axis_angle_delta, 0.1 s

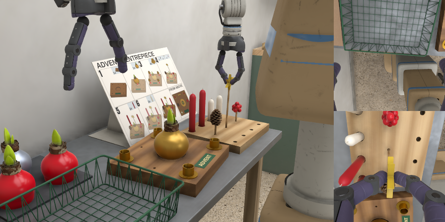R 334 -469 196, 0 0 -100, -99 14 0, 4, tips 0 -9 146, 0 11 147. L 372 171 337, 0 0 -100, 0 -100 0, 126, tips 0 75 146, 0 -74 147. Base. Camera -11 650 464, 44 -84 -31, -89 -46 0

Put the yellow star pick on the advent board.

right position: 0.0 0.0 0.1; gripper: 0.0; thumb: 0.0 1.5 -0.8; index: 0.0 -2.4 -1.3
left rotation: -0.75 -0.65 -0.07 0.1
base: 0.0 0.0 0.0
